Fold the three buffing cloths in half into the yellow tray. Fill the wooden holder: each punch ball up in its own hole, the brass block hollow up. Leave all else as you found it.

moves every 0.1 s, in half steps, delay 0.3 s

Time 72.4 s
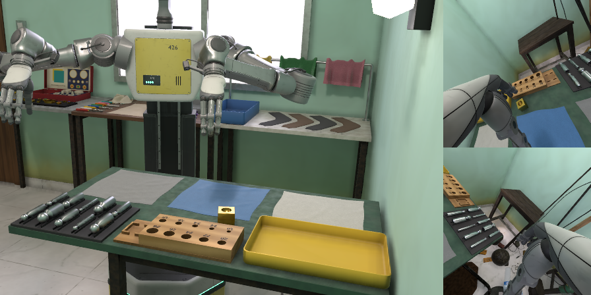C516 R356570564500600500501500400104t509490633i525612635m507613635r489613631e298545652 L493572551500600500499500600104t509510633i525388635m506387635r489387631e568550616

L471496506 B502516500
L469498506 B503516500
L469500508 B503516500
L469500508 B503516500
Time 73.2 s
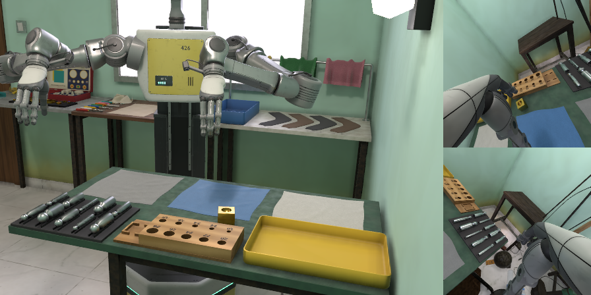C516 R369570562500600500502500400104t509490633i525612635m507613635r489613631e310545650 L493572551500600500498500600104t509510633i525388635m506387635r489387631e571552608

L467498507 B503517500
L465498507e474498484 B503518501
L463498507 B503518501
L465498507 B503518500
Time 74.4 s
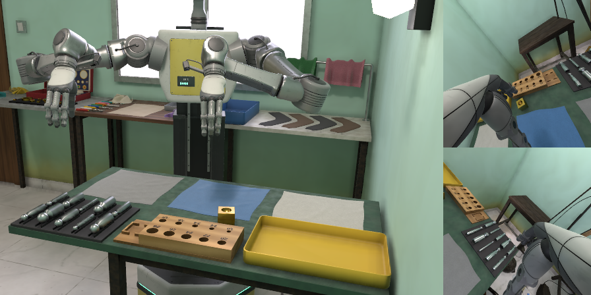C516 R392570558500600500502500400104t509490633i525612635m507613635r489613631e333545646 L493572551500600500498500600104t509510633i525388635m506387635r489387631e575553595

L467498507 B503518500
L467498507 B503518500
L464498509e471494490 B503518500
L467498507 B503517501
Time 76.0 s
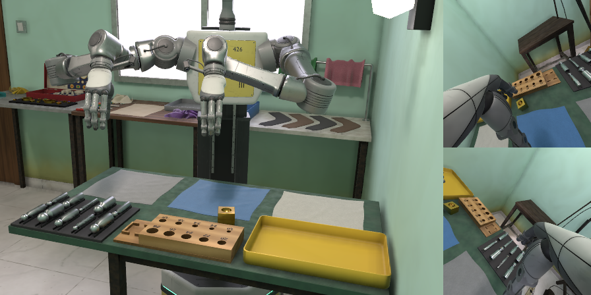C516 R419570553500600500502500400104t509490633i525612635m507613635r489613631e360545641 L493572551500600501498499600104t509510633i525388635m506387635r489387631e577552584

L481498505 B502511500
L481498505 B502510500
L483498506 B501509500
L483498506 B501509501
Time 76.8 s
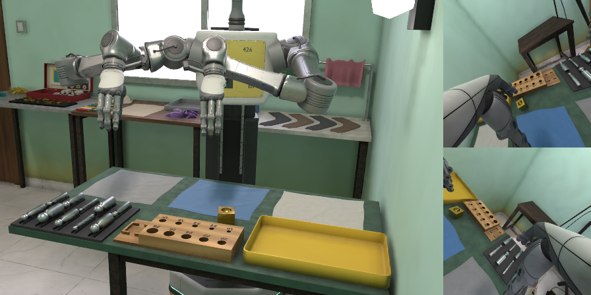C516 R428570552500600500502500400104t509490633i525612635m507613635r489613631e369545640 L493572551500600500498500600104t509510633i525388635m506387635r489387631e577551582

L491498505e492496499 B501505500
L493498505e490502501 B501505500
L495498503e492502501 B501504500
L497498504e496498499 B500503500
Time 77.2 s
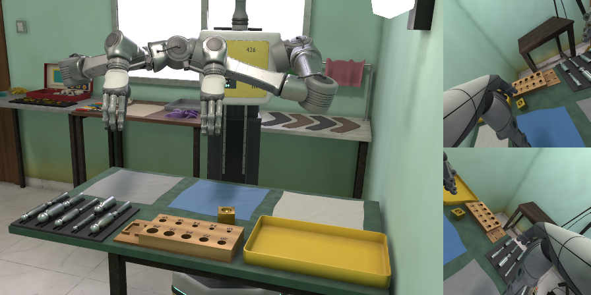C516 R432570552500600500503500400104t509490633i525612635m507613635r489613631e372545639 L493572551500600500498500600104t509510633i525388635m506387635r489387631e577550581

L497498504
L497498504 B500501500
hold
hold
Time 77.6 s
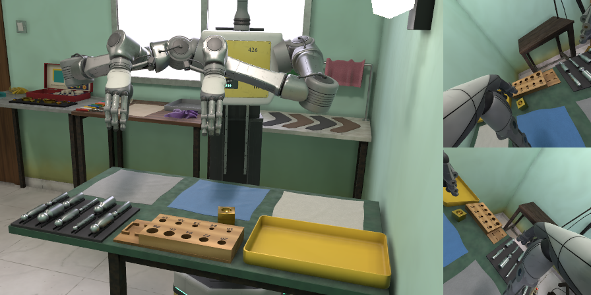C516 R433570551500600500502500400104t509490633i525612635m507613635r489613631e374545639 L494572551500600500498500600104t509510633i525388635m506387635r489387631e578550581

hold
hold
hold
R496508512500502500500t500503501i500497501m500497500r500497500 L493508507500502500500t500497501i500503501m500503500r500503500e496490497
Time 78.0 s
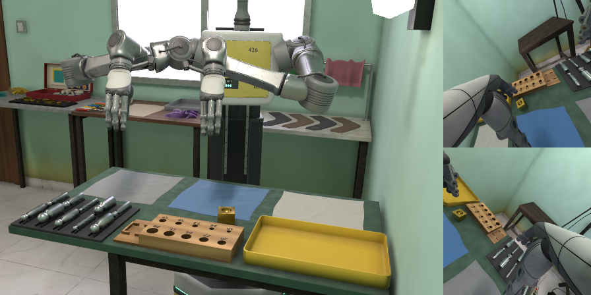C516 R433570551500600500502500400104t509490633i525612635m507613635r489613631e374545639 L493572551500600500498500600104t509510633i525388635m506387635r489387631e578550581

R489520521500504500500t501506501i500494501m500493500r500493500 L482518514500504500500t501494501i500507501m500507500r500507500e499476494
R481536534500508500500t501509500i500491500m500490500r500491500 L468532524500508500500t501491500i500510500m500510500r500510500e493468493
R476546545500510500500t502510500i500490500m500489500r500490500 L457544530500510500500t502490500i500510500m500511500r500511500e482484497
R468558554500514500500t502509499i500491499m500489500r500489500 L447556535500512502500t502491499i500509499m500511500r500511500e470490500
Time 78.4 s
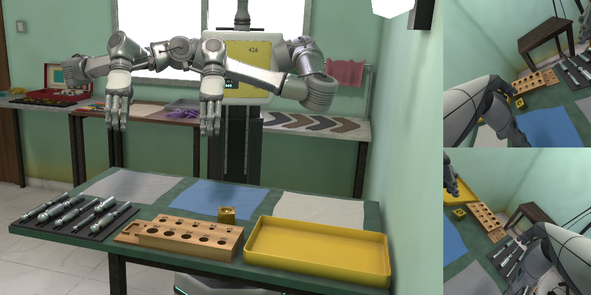C516 R433570552500600500502500400104t509490633i525612635m507612635r489613631e374545640 L493572552500600501499499600104t509510633i525388635m506388635r489387631e578549581

R465568560500514500500t502510500i500491500m500489500r500489500 L440564540500514502500t502490500i500509500m500511500r500510500e466474497
R463570561500514502500t502510500i500490500m500489500r500489500 L440564540500514502500t502490500i500510500m500511500r500510500e460472498
R465570562500514502500t502511500i500489500m500489500r500489500 L440566540500514502500t502489500i500511500m500511500r500511500e453500505
R465570562500516500500t502510500i500490500m500495500r500495500 L440566540500514502500t502490500i500505500m500505500r500505500
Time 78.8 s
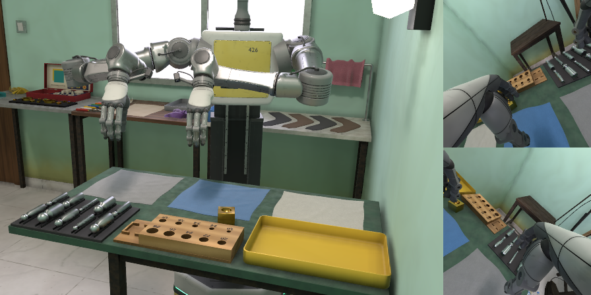C516 R427581561500600500494500400078t511504634i525598635m506598635r489598631e371547651 L483583558501600500506500600077t511496634i525403635m506403635r489402631e574545580

R465570562502516500500t501504500i500496500m500495500r500495500 L440566542500516502500t501496500i500504500m500505500r500505500
R465570560502514500500t500503500i500497500m500497500r500497500 L440564540500516502500t500497500i500503500r500503500
R466568558500514502500t500507499i500495499m500496499 L440564538500514502500t500493499i500506499m500504499
R468560552500512502500t500500501i500499500m500499500r500499500 L447556535500512502500t500500501i500501500m500501500r500501500
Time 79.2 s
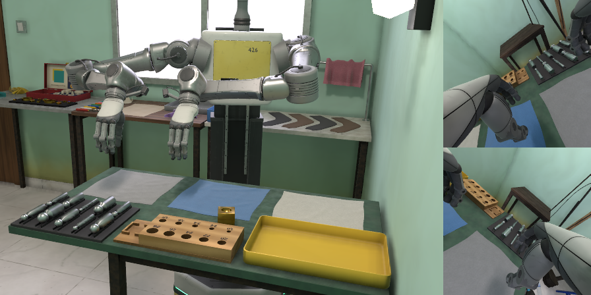C516 R419596574500600500483500401053t513516634i525585636m506587635r489587631e369551668 L470597566501600500517500599054t513484634i525413635m506414635r489413631e565544581

R475550547500510500500t500503500i500498500m500499500 L457548530500510502500t500497500i500502500m500502500r500501500e459522518
R483536534500508500500t500498500i500502500m500501500 L469532522500508502500t500502501i500499501m500500501e468506512
R489524523t500499500 L479522517e475496507
R494510511502504502500i500501500 L491510509500502502500m500499500e488494502
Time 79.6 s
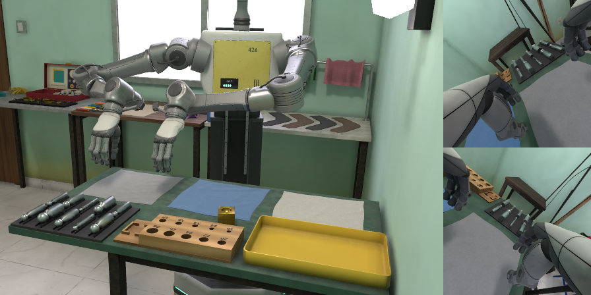C516 R412609585500600500475500403047t513519634i525582635m506583635r489584631e370557683 L458610573501600500526499597048t513481634i525417635m506417635r489415631e554551585

R499502506 Lt500501500
L502498500
hold
hold
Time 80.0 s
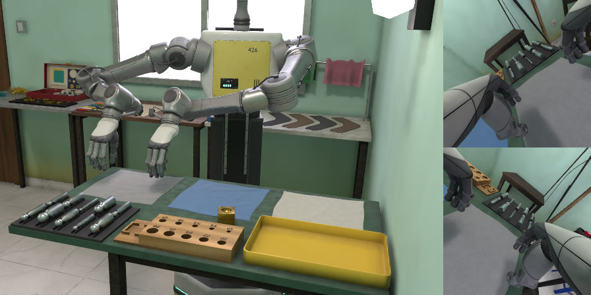C516 R410614589500600500471500404049t513518634i525583635m506584635r489584631e372560690 L454614575500600500529500596049t513482634i525416636m506417636r489416631e550551587

hold
R502496502 L502496502
L503496505
R504496503
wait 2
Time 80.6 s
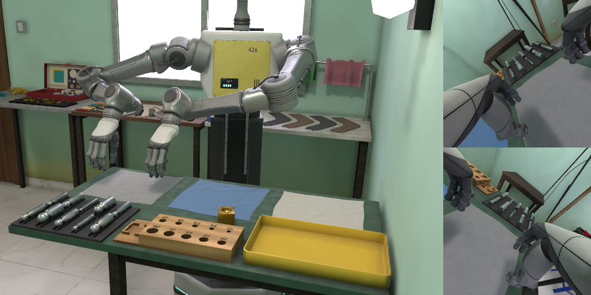C516 R410614589500600500471500404050t513518634i525583635m506584635r489584631e372560690 L454614575500600500529500596049t513482634i525416636m506416635r489416631e550551587

hold
R502504502 L502504502e494496501
R502512500 L502512500e494490499
R500522500 L502522500e492486499
R502530502498498500500 L500528500e488494502
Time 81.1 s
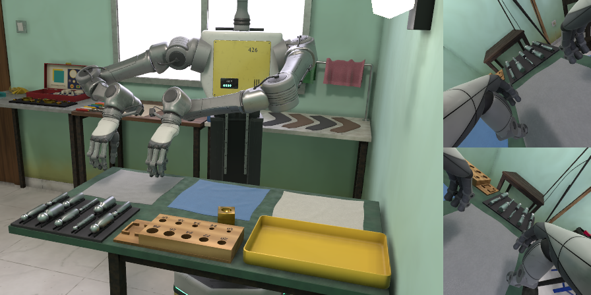C516 R410614589500600500471500404050t513518634i525583635m506584635r489585631e372560689 L454614576500600500529500596049t513482634i525416636m506416635r489416631e550551587

R502532502 L500530500
R502530502 L502530500
R502526500 L504528501
R502524500 L502524500
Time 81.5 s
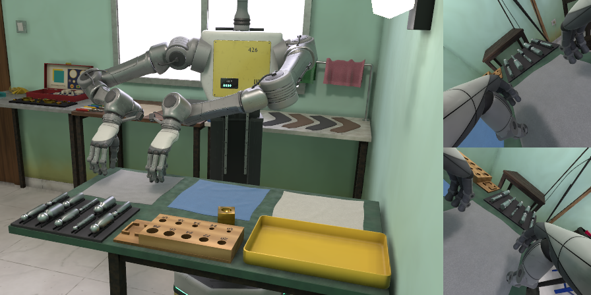C516 R410619589500600500471500404050t513518634i525583635m506584635r489584631e373563690 L454619575500600500529500596049t513482634i525416636m506416635r489416631e549549586

R500520502 L502518502498502500500
R502514502 L502514502
R502510502 L502510502
R502506500 L502506502
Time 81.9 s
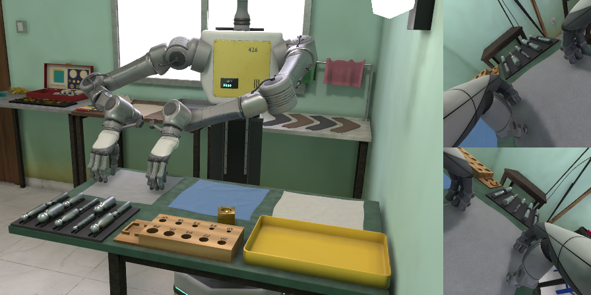C516 R410625589500600500471500404050t513518634i525583635m506584635r489584631e375567691 L454625575500600500529500596049t513482634i525416636m506416635r489416631e548553588

L502502502
hold
Rt500501500 Li500501499
hold
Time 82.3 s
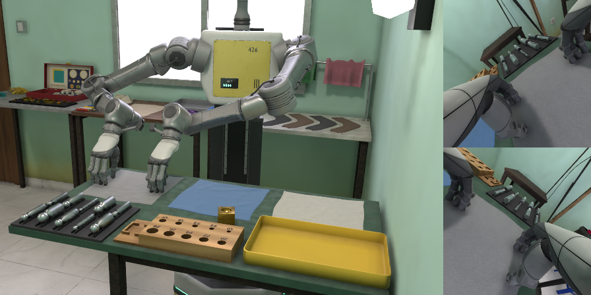C516 R410627589500600500471500404050t513517634i525583635m506584635r489584631e376569692 L454627575500600499530501596050t513482634i525416636m506416635r489416631e548554588

Rt500502500i500499500m500499500r500498500 Lt500498500i500503500m500502500r500502500
Rt501505500i500495500m500496500r500495500 Lt501495500i500504500m500505500r500505500
Li500504500
Rm500496501r500495500 Lt501495500i500505500m500505500r500505500
R502502502t501505500i500495500m500496501r500495500 Lt501495500i500505500m500505500r500505500
Rt501505500i500495500m500496500r500495500 Lt501495500i500505500m500505500r500505500
Rt501505500i500495500m500495500r500495500 Lt501495500i500506500m500505500r500505500
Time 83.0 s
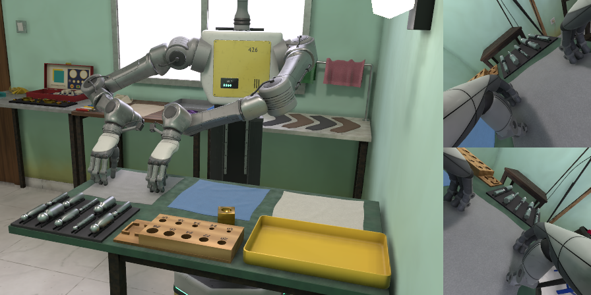C516 R410627588500600500471500404046t513518634i525581635m506581635r489581631e376569691 L454627575500600499530501596044t514480634i525419635m506419635r489420631e548555588

Rt501506500i500495500m500494500r500495500 L502502502t501495500i500506500m500505500r500505500
Ri500495500m500495500r500495500 Lt501494500i500506500m500505500r500505500
Rt501507500i500494500m500494500r500495500 Lt501494500i500507500m500505500r500505500
Rt501507500i500494500m500494500r500495500 Lt501494500i500502499m500505500r500505500
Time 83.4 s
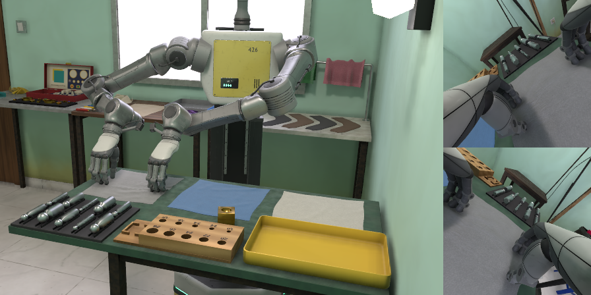C516 R410627588500600499471499404040t514520634i525576636m506578635r489575631e376569691 L454627575500600499530501596037t514476635i525422636m506425635r489426631e548554588

Rt501508500i500494500r500495500 Lt501494500i500502499m500506500r500505500
Rt501503499i500494499m500498499r500495500 Lt501494500m500506500r500505500
Ri500494500r500495500 Lt501494500m500501500r500505500
Ri500495500r500495500 Lt501494500m500501499r500505500
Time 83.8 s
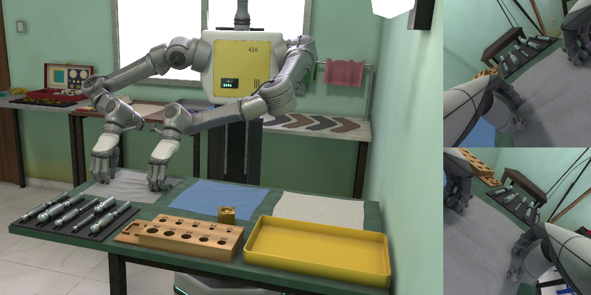C516 R410627588500600499471499404033t514523635i525570636m506573636r489568631e376569691 L454627575500600499529501596027t515470635i525424637m506430636r489432631e548555588

Ri500495500r500495500 Lt501494500r500505500
Ri500493499r500495500 Lt501493499r500505500
Rt501508499i499495498m500498500r500501500 Lt501493499r500505500
Rt502524494i498486495m500493498r500502500 Lt501492499r500505500
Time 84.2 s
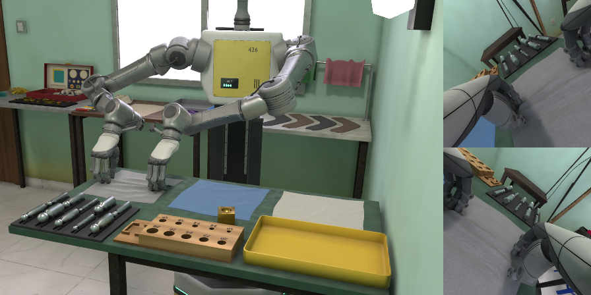C516 R410627588500600499471499404026t514525634i525564636m506572635r489562632e376569691 L454627575500600499530501596021t516465635i525425635m507430636r489438631e548554588

Rt504538486i496479490m500489496r500502500 L500502500500498500500t501490497i499504499m500502499r500492500
Rt504538483i496479490m500487495r500499500 Lt503474489i498514496m500508497
Rt503530485i496482491m499490497r500497500 Lt505462480i498522493m499512495
Rt503529485i496480491r500496500 Lt504466479i498521492m499512495
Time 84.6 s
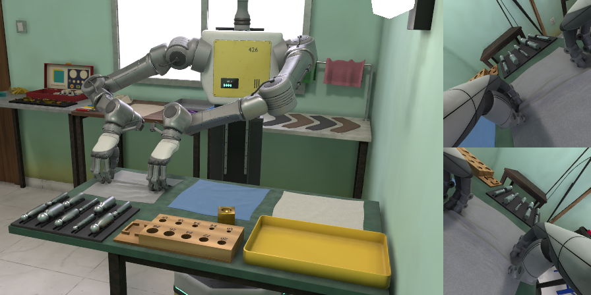C516 R410627588500600499471499404020t515529634i525560635m506571635r489560631e376570692 L454627575500600500530500595018t516462635i525425635m507431635r489444632e548554588

Rt503529485i495478490m500494499r500496500 Lt503472483i498519493
Rt502524488i494475489m500494499r500495500 L502500502t503473483
Rt502524487i494473487r500496500 Lt503473484
Rt502525487i493472487m500494498r500496500 Lt503473483i498520492r500501500
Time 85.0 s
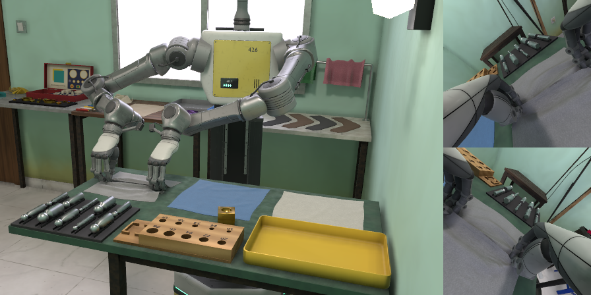C516 R410627589500600499471499404000t519550628i525556635m506558631r489558632e376569692 L454627575500600500529500596000t520446630i525431634m506437633r489435632e548555588

Rt502525486m500494497 Lt503473483
Rt502526486i492473486m500493498 Lt503473483i498521492
Rt503527485m499493497 Lt503473483
Rt503527485m499493497 Lt503473483
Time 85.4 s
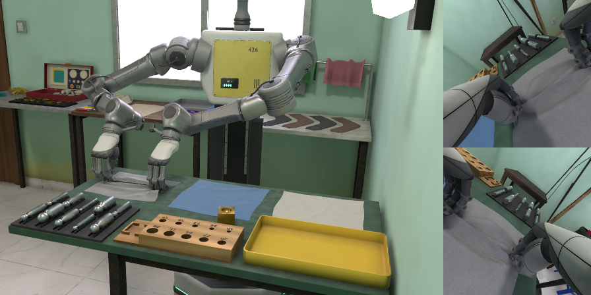C516 R410627588500600499472499404000t519551629i525555636m506556632r489554632e376569691 L454627575500600500529500596000t520445630i524431634m506437633r489435632e548555589

Rt503527485m500493497 Lt503473483
Rt503527485m500493497 Lt503473483
Rt503527484 Lt503473483
Rt503527484 Lt503473483
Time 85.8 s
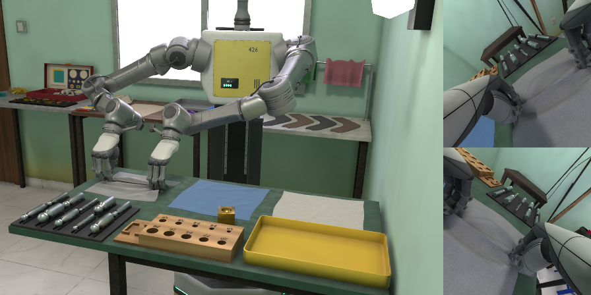C516 R410627588500600499472499404000t519551630i527555636m505554632r489552632e376569691 L454627575500600500529500596000t520445630i525431634m506437633r489436632e548555588

Rt503527484m500493496 Lt503473483
Rt503527484 Lt503473483
Rt503527484 Lt503473483
Rt503528484 Lt503473483
Rt503528484 Lt503473483
Rt503528484 Lt503473483
Rt503528484 Lt503473483
Rt503528484 Lt503473483
Rt503528484m499492496 Lt503473483
R498498502t503528483 L502494500t503473483
R498490502t503528483 L500486498t503473483
R498478498t503527483 L501474496t503473483
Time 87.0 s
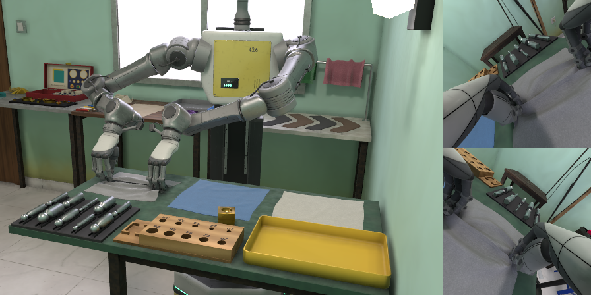C516 R410627588500600499472499404000t519552630i527556636m506554633r489552632e376569691 L454627575500600500529500596000t520445630i525431634m506437633r489436632e548555589

R501466496t503527483 L501464496t503474483e501474492
R499454492t503527483 L501454494t503474483
R499448490t503527484 L499448490t503474483r500501500
R498444486t503527484 L498444488t503474483e495450489
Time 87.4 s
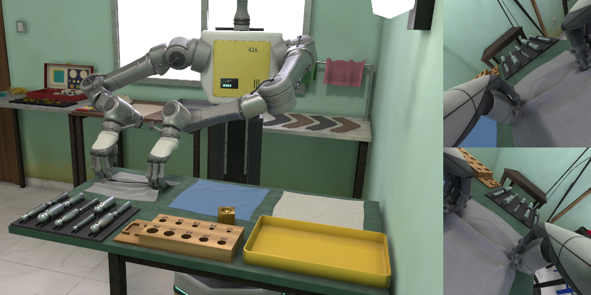C516 R410624588500600500471500404000t519553630i527556636m506548630r489552632e375568691 L453624574500600500529500596000t520444630i525431634m505439633r489436632e548554588

R496444483t503527483 L496444485t503474483e491434489
R497444481t503527483i492475486r500504500 L497444481t503474483e493440491
R499444480t503527483 L499446480t503474483e497456494
R499446478t505523486i493477488m500499500r500503500 L501446478t503474483
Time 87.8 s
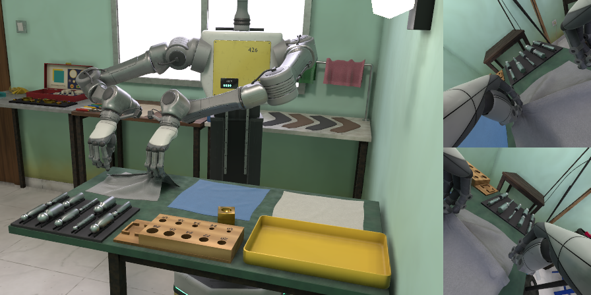C516 R409614585500600500471499404000t519553630i527556636m506548630r489552632e372562688 L453614572500600500529500596000t520444630i525431634m505439633r489437632e548546586

R502446474t503515491i494481491m500501501 L501446476t503474483
R502448472t501506496i496485494m501504502 L500448474t503474483
R500448472t500498499i497490497m501506503e491462466 L500452472t503474483
R500452472t498490502i497497499m501507503 L502454472t503474483
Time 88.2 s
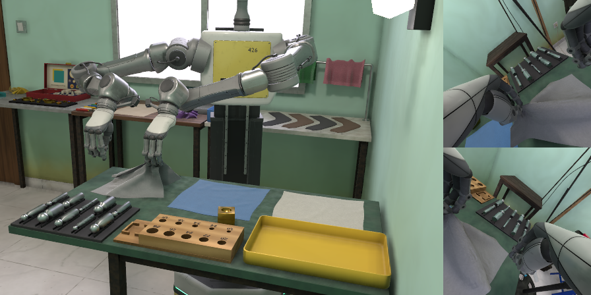C516 R408603580500600500471500404000t520555629i526558637m506548630r489555632e369554682 L452603567500600500529500596000t520444630i525431634m505439633r489437632e548536584

R502456474t498489503i498498500m500507504 L502456472t503474483
R503464478m500506503 L501464476t503474483
R503472482 L501470480t503474483
R502478486t501505498i498495498m500499499 L502478486t503474483
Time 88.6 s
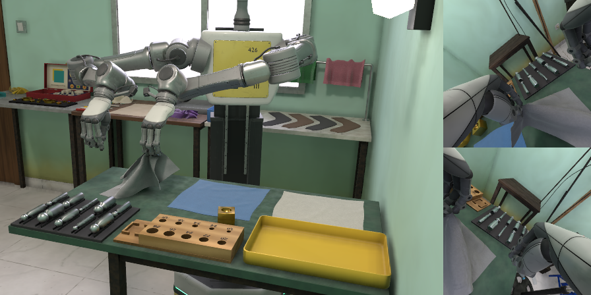C516 R408594574500600500471500404000t519549629i527556636m506552632r489555632e368547675 L452594561500600500529500596000t520444630i525431634m505439633r489437632e549530583

R501484490t499494501i500501500m500498500 L503484492t503474483
R501490496t499495502 L503492496t503474483
Lt503474483
Lt503474483
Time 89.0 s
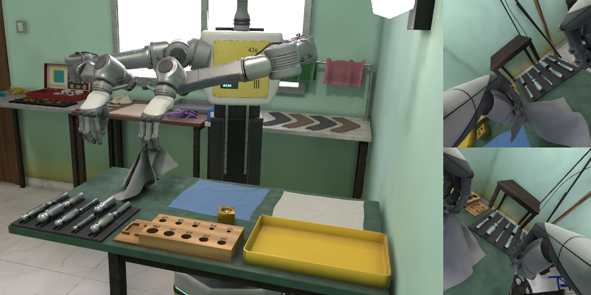C516 R408588570500600500471500404000t518544631i526554636m506556634r489555632e367544671 L452588557500600500529500596000t520444630i525431634m505439633r489437632e549527583

Rt500501500i499500500 Lt503474483
Rt500502501i499499500 Lt503474483
Lt503474483
Rt500503501i499498499 Lt503474483
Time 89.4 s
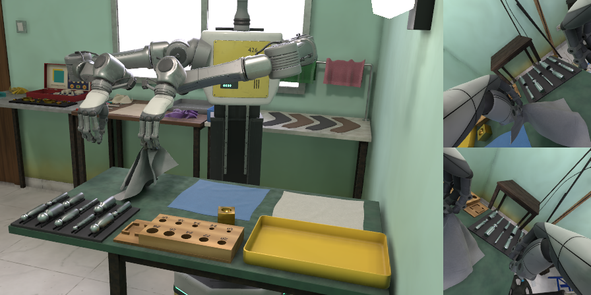C516 R408588570500600500471500404001t517538633i526556636m506555635r489555632e367543670 L452588556500600500529500596000t520444630i525431634m505439633r489437632e549526583

Rt501505500 Lt503474483
Rt501505500 Lt503474483
Rt501505499i500499499 Lt503474483
Rt501514495i498492497m500497499 Lt503474483
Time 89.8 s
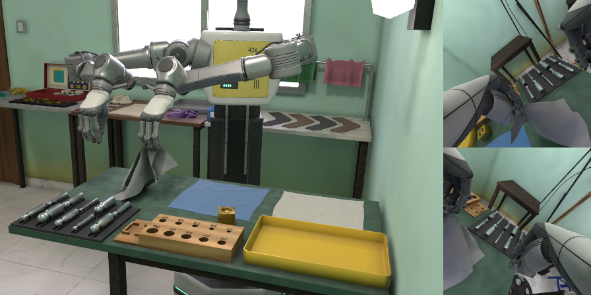C516 R408588570500600500471500404000t517540634i525554636m506555635r489555632e367543670 L452588556500600500529500596000t520444630i525431634m505439633r489437632e549526583

R504498503t500505497i500500499m500504500r500507501 L506500503t503474483e498498500
R508500503t496482501i503521502m501519502r499525502 L510504503t503474483e504498501
R510500503t494463501i502538501m500541502r500537500 L516508502t503474483
R514500502t494462500i501536500m500533500r500529499 L522512503t503474483
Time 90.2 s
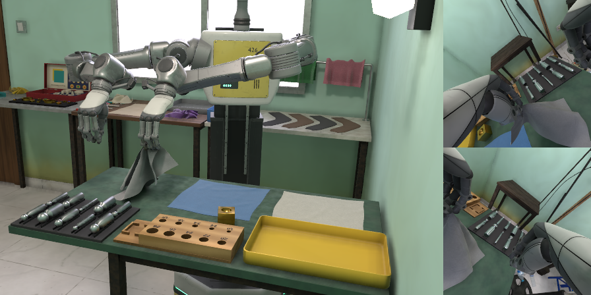C516 R408588570500600500471500404000t518545634i525555635m506554635r489555632e367543670 L452588556500600500529500596000t520444630i525431634m505439633r489437632e549526583

R518506504i498523498 L529524506t503474483
R520504503m500508499r500508499 L532522504t503474483
R522506505m500505500 L535526507t503474483
R525508506t500499500 L537530507t503474483
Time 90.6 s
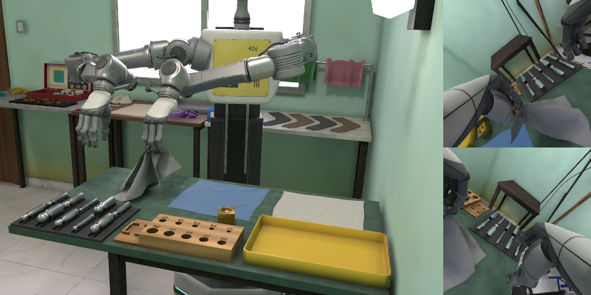C516 R410589570500600500471500404064t512511635i526591636m506591636r489591632e368544669 L455591557500600500529500596000t520444630i525431634m505439633r489437632e552527582

R527508506 L539532508t503474483
R529508506 L541534508t503474483e529516494
R531510506 L541534508t503474483
R531510506 L539532508t503474483
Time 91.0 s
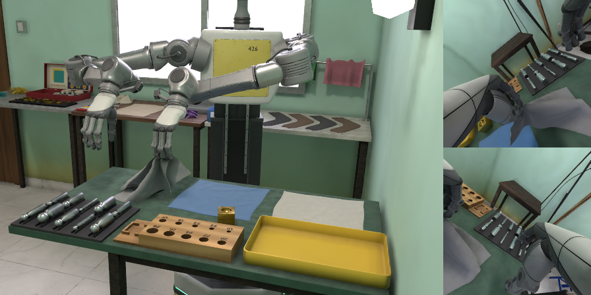C516 R414590570500600500471500404075t511505633i525596635m506596636r489596632e368547667 L462597558500600500529500596000t520444630i525431634m505439633r489437632e558530581

R531510506 L539534510t503474483
R533512509 L539536510t503474483
R535512507 L537536511t503474483
R535514509 L537536511t503474483
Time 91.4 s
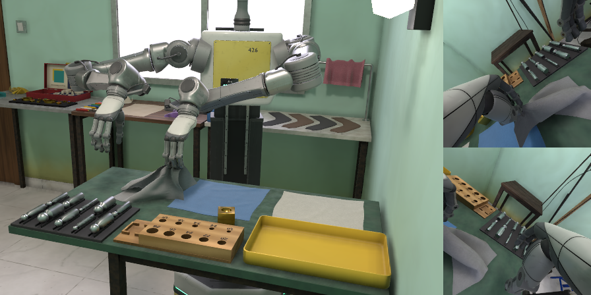C516 R420593571500600499471499404075t511505633i525596635m506596636r489597632e369551664 L470604559500600499529500596000t520444630i525431634m505439633r489437632e565534579

R539514510 L537536511t503474483
R539514510 L537536509t503474483e526520502
R541516508e521546477 L539532508t503474483e528514500
R542516506e545596482 L540528506t503474483
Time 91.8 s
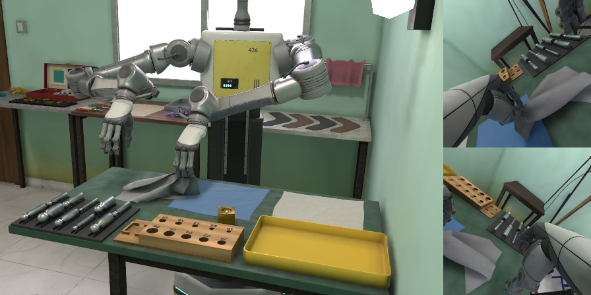C516 R427596573500600500471499404075t511505633i525596635m506596636r489597632e371557660 L477612561500600499529500596000t520444630i525431634m505439633r489437632e572539579

R540516506e559614484 L538522503t503474483
R536516505e553592485 L535518499t503474483
R532514502e535552483 L531512498t503474483
R528510502 L524508499t503474483
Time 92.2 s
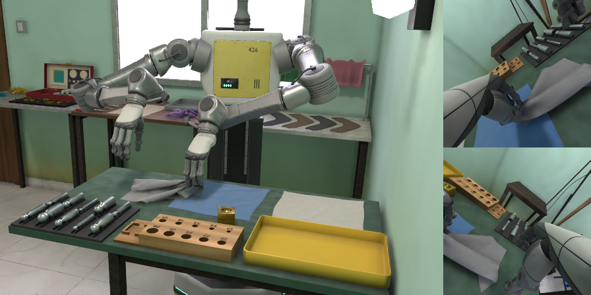C516 R435599574500600499471499404075t511505634i525596635m506597636r489597632e376568656 L485618562500600500529500596000t520444630i525431634m505439633r489437632e578543579

R520506503 L518506501t503474483
R516504502 L514504500t503474483
L510502501t503474483
Lt503474483
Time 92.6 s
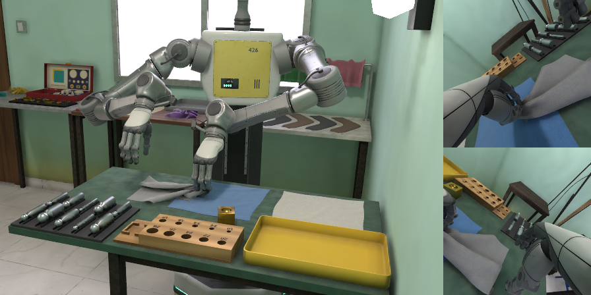C516 R441602574500600499471499404075t511505634i525596635m506597636r489597632e384582653 L490621561500600500529500596000t520444630i525431634m505439633r489437632e583544580

R502500502 Lt503474483
Lt503474483
Lt503474483
Lt503474483
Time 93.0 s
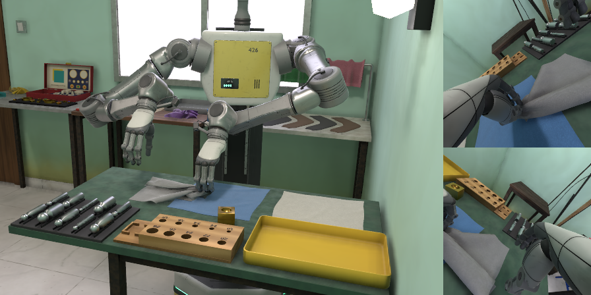C516 R442603574500600499471499404075t511505634i525596635m506597636r489597632e386583652 L492622561500600500529500596000t520444630i525431634m505439633r489437632e585545580

R504500503t501505500i500496500m500497499r500498500 Lt503474483
R505504505t501508500i500493500m500494499r500494500 Lt503474483
R511510508502500498500t502511500i500490500m500491500r500491500 Lt503474483
R515518508t502511500i500489500m500489500r500489500 Lt503474483
R517526508504500499500t501504500i500495500m500495500r500495500 Lt503474483
R519530509t500503500i500496500m500495500r500495500 Lt503474483
